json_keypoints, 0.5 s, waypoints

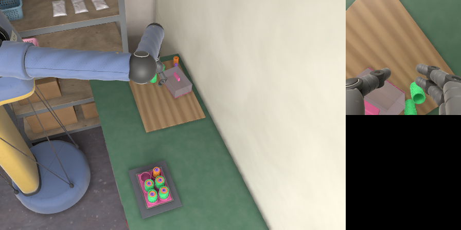R 773 -121 986, -1 0 -100, -68 73 0, 53, tips 0 -38 176, 15 36 178, -15 37 178. Camera 335 -1280 2363, 26 53 -81, 92 -38 5
{"arm": {"points": [774.0, -121.1, 1105.7, 797.5, -147.9, 985.5, 748.2, -94.7, 985.8], "thumb": [0.0, -38.3, 176.3], "index": [15.2, 36.3, 177.5], "middle": [-15.2, 37.2, 177.8]}}

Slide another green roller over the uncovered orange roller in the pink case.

{"arm": {"points": [809.3, -12.8, 1088.1, 833.5, -39.7, 968.0, 784.5, 14.1, 968.1], "thumb": [0.0, -38.4, 176.3], "index": [15.2, 37.1, 177.5], "middle": [-15.2, 37.5, 177.8]}}
